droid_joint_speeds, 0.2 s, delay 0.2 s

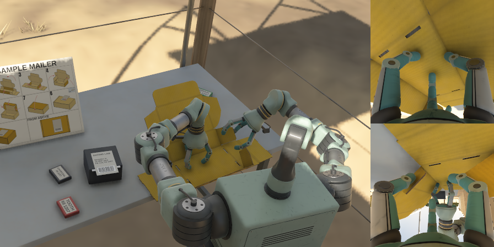R joints 64 42 -56 72 -104 91 31, 597 -207 69, 10 66 -74, -81 48 33, 74, tips 0 -46 147, 38 23 147, -39 22 147. L joints 79 4 -85 65 -131 104 39, 557 -37 19, -3 -8 -100, 98 19 -4, 56, tips 0 36 147, 32 -18 146, -31 -18 147. Torso joints 306. Base. Camera -678 631 1291, 71 -35 -62, -35 -93 12

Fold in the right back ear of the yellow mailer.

[0.01, -0.27, -0.06, -0.11, -0.07, -0.09, 0.07, 0.48, 0.000, 0.006, -0.001, 0.000, 0.000, 0.000, 0.000, 0.000, 0.000, 0.00, 0.00, 0.00, 0.00, 0.00, 0.00, 0.00, 0.53, 0.000, 0.000, 0.000, 0.000, 0.000, 0.000, 0.000, 0.000, 0.000, 0.000, 0.000, 0.000, 0.00]
